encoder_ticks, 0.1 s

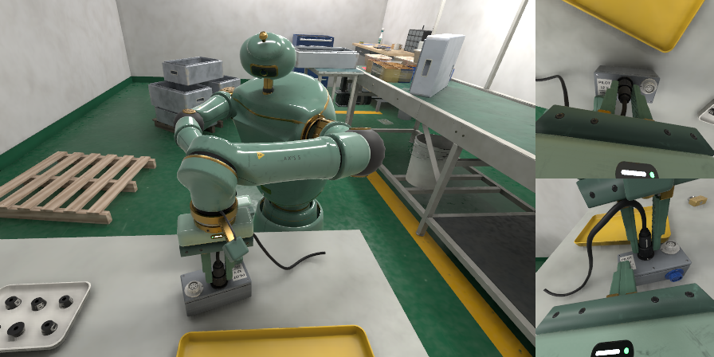R joints 113 -23 -95 54 -118 26 -157, 591 356 59, 37 84 -40, 92 -40 0, 0. L joints 138 45 -113 68 147 -116 119, 644 374 71, 1 0 -100, 87 -49 1, 23. Torso joints 122. Camera 821 659 466, -61 -60 -52, -72 69 4
3337,1785,969,2664,709,2343,257,0,3621,2562,764,2820,3722,729,3401,23,122

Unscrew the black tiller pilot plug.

3335,1779,964,2655,726,2349,239,0,3619,2565,768,2821,3719,733,3393,18,121
